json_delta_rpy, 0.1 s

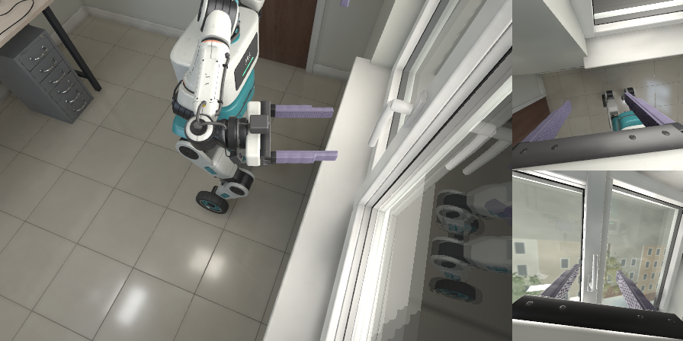R 483 -370 1323, 94 34 1, -34 94 8, 90. L 406 241 1260, 0 0 -100, 0 -100 0, 128. Camera 482 -755 1827, -18 44 -88, 93 36 -1

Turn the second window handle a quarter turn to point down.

{}
